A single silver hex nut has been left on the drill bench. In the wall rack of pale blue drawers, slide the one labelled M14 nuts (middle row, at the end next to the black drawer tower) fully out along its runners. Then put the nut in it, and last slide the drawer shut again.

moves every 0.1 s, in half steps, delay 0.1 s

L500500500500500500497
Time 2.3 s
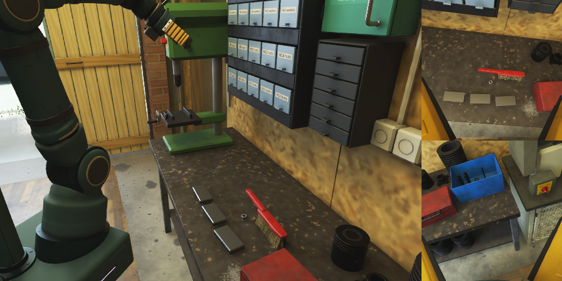C524 R458567263585548520520506402087e359498295 L475520473569569524530503405087e408494385

L510502505501500497500
L527504514502500492491
L549510526503500486500
L568514538506498482486
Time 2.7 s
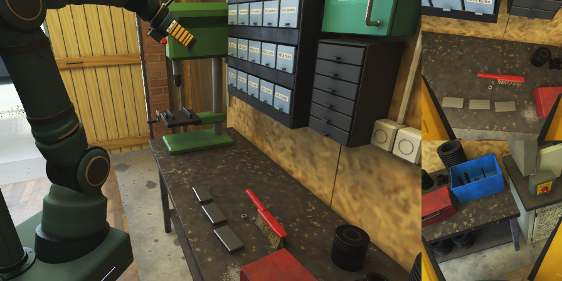C524 R458567263585548520520506402087e359498295 L478520475571567524530502405086e408494387

L582516546507498477500
L590516548508498474492
L591516550509498473500
L590516548509498473492
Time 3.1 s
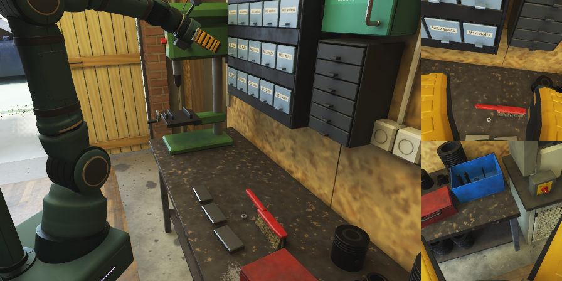C524 R458567263585548520520506402087e359498295 L498524486581552528532502405066e411492400

L591516550508498471500
L590516551508496471492e535510584
L591516550508496474500
L591516550508498474493
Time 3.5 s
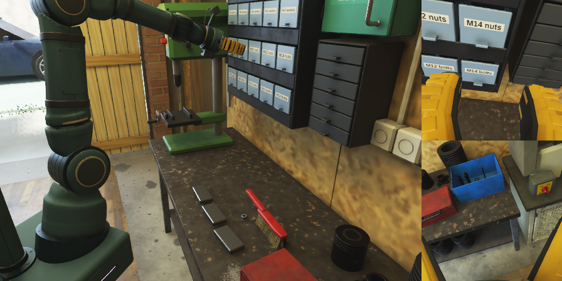C524 R458567263585548520520506402087e359498295 L517527497589533532533501406053e416493419

L587516547509498473500
L575512543509498476497
L560508533507498481500
L540504523503498486500
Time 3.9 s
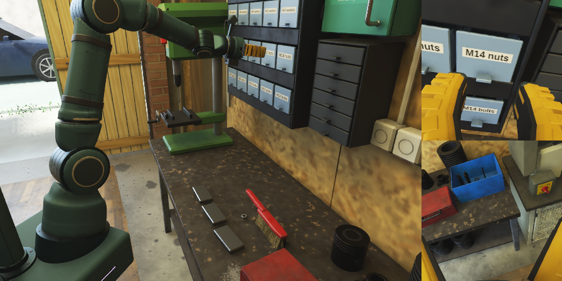C524 R458567263585548520520506402087e359498295 L535531506593515534534500406046e429499434

L519500512502498492500
L505500504
hold
hold
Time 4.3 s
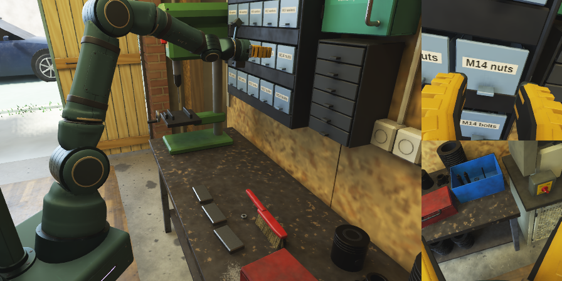C524 R458567263585548520520506402087e359498295 L539531509593511535535500406046e434501437

L503502501
L510514505
L521530508500502500500
L534550514
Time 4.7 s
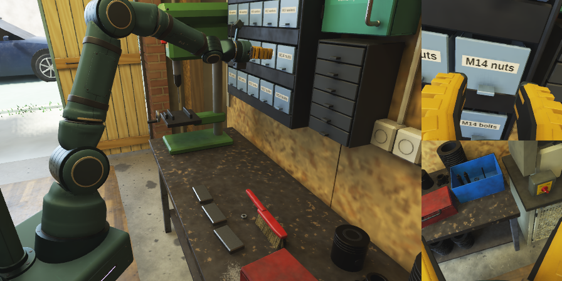C524 R458567263585548520520506402087e359498295 L541533509593511535535500406046e435502438

L545560520500502500500
L547554520
L547542520
L541524517
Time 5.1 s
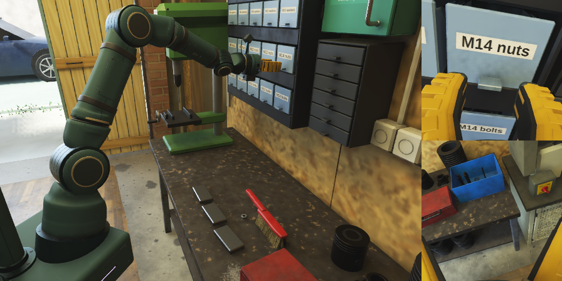C524 R458567263585548520520506402087e359498295 L551545513594511534534500406046e444508445

L533512512
L518504506
L505500501
hold
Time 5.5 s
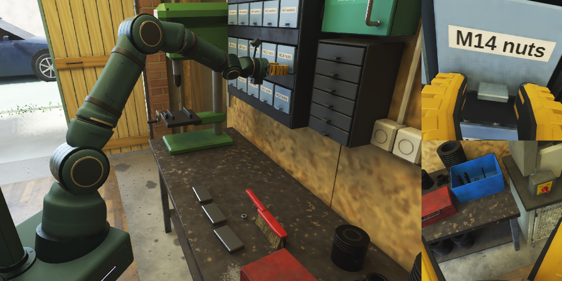C524 R458567263585548520520506402087e359498295 L556548516594511534534500406046e450513449

L499500498500502500472
L500500500
hold
hold
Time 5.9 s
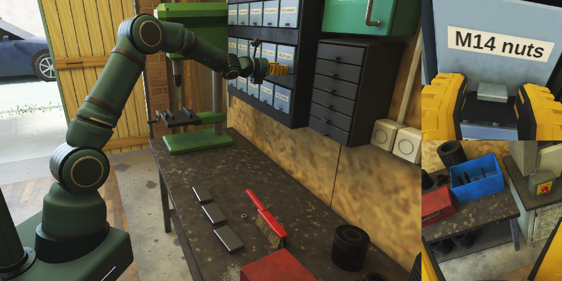C524 R458567263585548520520506402087e359498295 L556547516594511533533500406046e450513449

hold
hold
L498500501500498500492
L489500497
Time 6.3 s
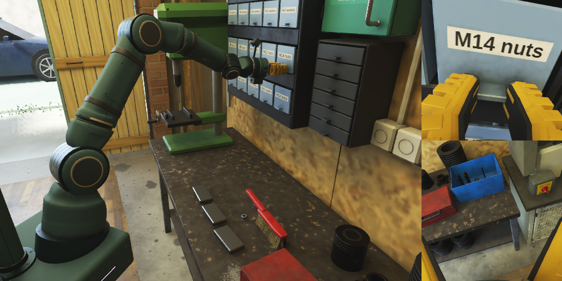C524 R458567263585548520520506402087e359498295 L556547515594511533533500406024e450513449

L474500492
L453500484
L438500479
L433498478500500500506
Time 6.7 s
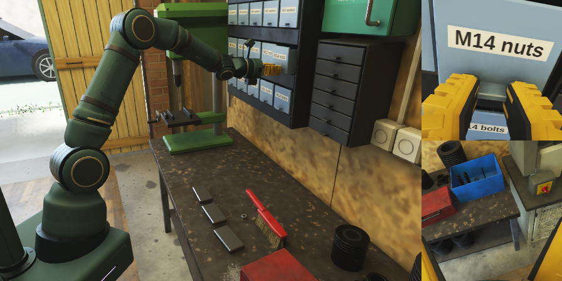C524 R458567263585548520520506402087e359498295 L549547513594511534534500406024e446509446

L430498477
L435498479
L442498482
L457498487
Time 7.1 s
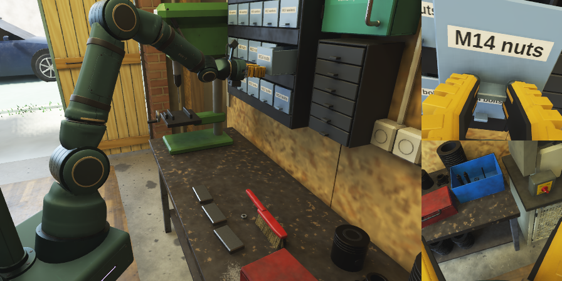C524 R458567263585548520520506402087e359498295 L535547508594511533534500406024e436503440

L469498491
L478498495
L484498496
L490498499
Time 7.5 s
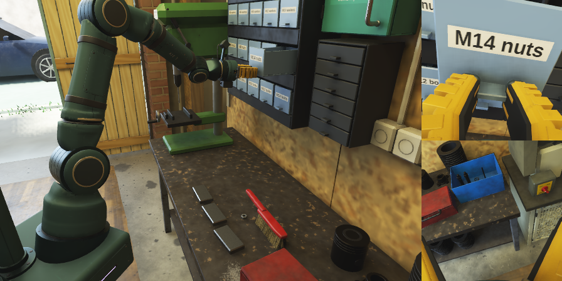C524 R458567263585548520520506402087e359498295 L529547505594511533534500406024e432500437

L496498500
hold
hold
L497498502500500500520
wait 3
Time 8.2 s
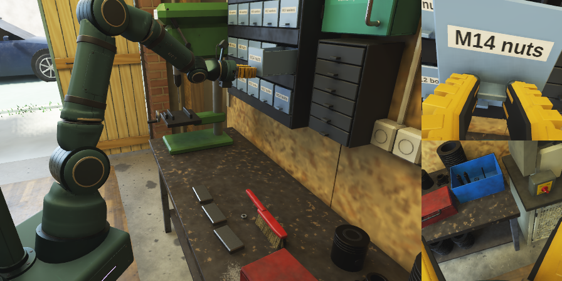C524 R458567263585549520520506402087e359498295 L528547505594511533533500406024e431500436

hold
hold
L491508494
L474520488
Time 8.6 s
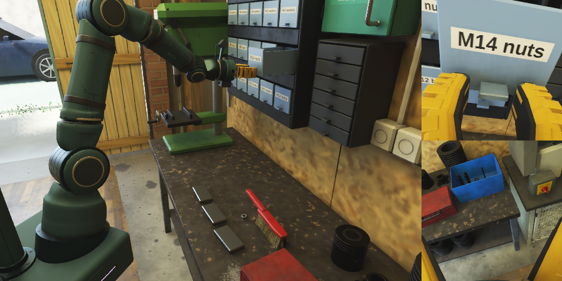C524 R458567263585548520520506402087e359498295 L527547505594511533534500406042e431500436

L464540482498502508500
L469566477495504519500
L482586474493506527500
L493592474494506532500
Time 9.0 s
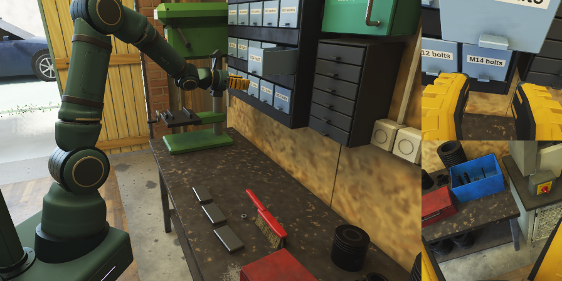C524 R458567263585548520520506402087e359498295 L521559501593520531532501405042e429499435

L496596474493506535500
L496594474491506536500
L496594474491506536500
L496592474491506536500
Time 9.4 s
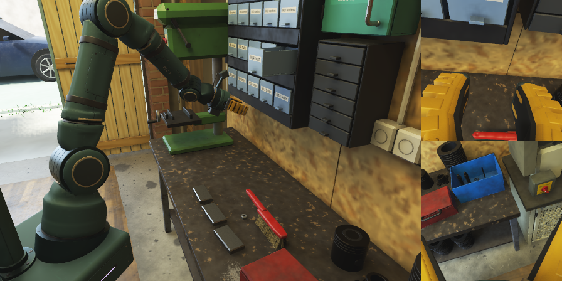C524 R458567263585548520520506402087e359498295 L519580495585546525527503404042e433501438

L496592474490506534500
L496594474491508536500
L496594474493508535500
L498592473492506533500e535528530
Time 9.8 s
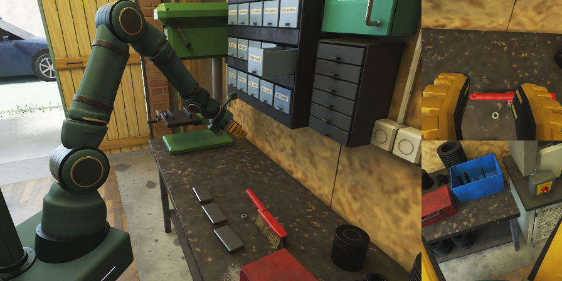C524 R458567263585548520520506402087e359498295 L519600490571568517521503402042e439505442

L499594475492506533500
L496600479493504535500
L500604477493506530500
L504604479493506527500
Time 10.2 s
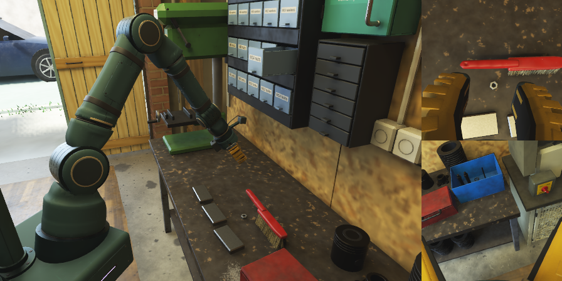C524 R458567263585548520520506402087e359498295 L518622484553584510516502401042e449512449

L504604484496504524500
L508602486497502518500
L509600492497502514500
L513598494496502509500
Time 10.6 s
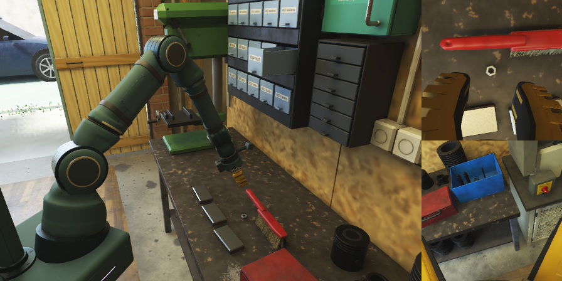C524 R458567263585548520520506402087e359498295 L520645481539592505513500401042e464525453

L512584497499500505500
L512560500
L507534500
L503512501
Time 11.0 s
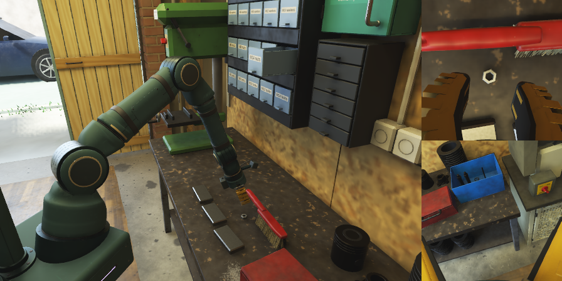C524 R458567263585548520520506402087e359498295 L522661480535594504513500401042e472540458

hold
hold
L503520501500500500492
L505542501500502500500
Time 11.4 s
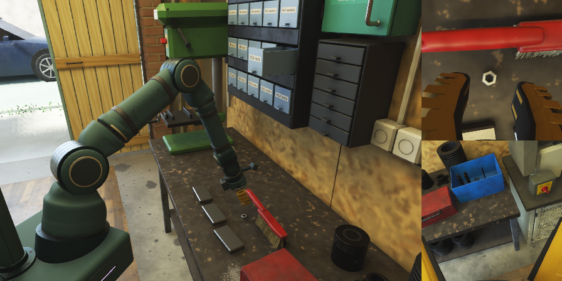C524 R458567263585548520520506402087e359498295 L523663480536593504512500401042e472541460

L510562501
L514570501
L513562499
L512548500
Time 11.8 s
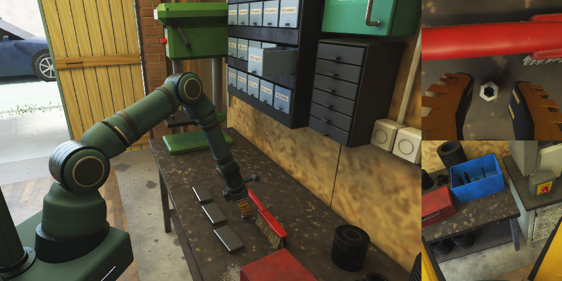C524 R458567263585548520520506402087e359498295 L525676480535594504512500401035e473553466

L507534500
L503522501
L501510502
hold
